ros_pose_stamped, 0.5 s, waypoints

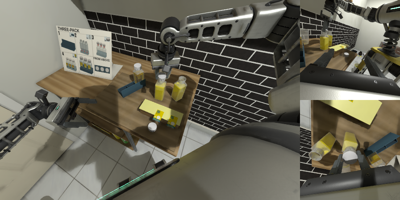R 454 -249 174, 18 -6 -98, 26 96 -1, 41. L 398 106 155, -43 -90 0, -90 43 0, 95. Base. Head -24 52. Camera 108 -30 500, 56 -25 -79, -41 -91 0
right_pose: {position: {x: 0.4544, y: -0.2490, z: 0.1742}, orientation: {x: 0.133, y: 0.987, z: -0.016, w: 0.091}}
right_gripper: {position: 0.0413}
left_pose: {position: {x: 0.3977, y: 0.1055, z: 0.1551}, orientation: {x: 0.377, y: -0.597, z: 0.379, w: 0.598}}
left_gripper: {position: 0.0947}
base: {forward: 0.0000, left: 0.0000, turn_left: 0.000}
head: {pan: -0.418, tilt: 0.908}

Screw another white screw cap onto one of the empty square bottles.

right_pose: {position: {x: 0.4543, y: -0.2488, z: 0.1635}, orientation: {x: 0.133, y: 0.991, z: 0.002, w: 0.001}}
right_gripper: {position: 0.0312}
left_pose: {position: {x: 0.3976, y: 0.1055, z: 0.1549}, orientation: {x: 0.377, y: -0.597, z: 0.379, w: 0.598}}
head: {pan: -0.417, tilt: 0.909}
